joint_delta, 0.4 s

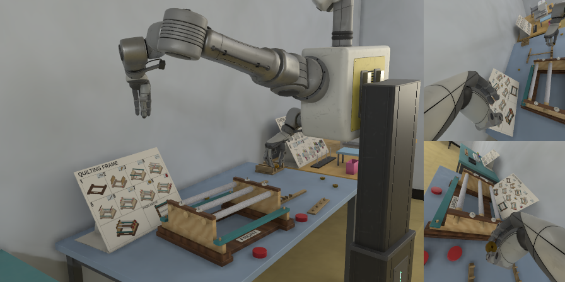R joints 30 70 -65 129 47 -38 12, 469 -220 217, 0 0 -100, 51 86 0, 19, tips 15 32 134, 26 68 136, 7 66 135, -11 47 60. L joints 75 106 -72 121 113 -48 -12, 534 428 530, 0 0 -100, -76 64 0, 28, tips 15 -28 134, 25 -73 135, 7 -73 135, -11 -73 131. Torso joints 931. Base. Camera -598 1245 739, 69 -69 -22, -71 -70 -3

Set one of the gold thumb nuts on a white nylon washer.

R555368503511441363596485t501512497i499492498m500496499r500500500 L500501500500501501499500t500501501m500500500r500500500 B500500500
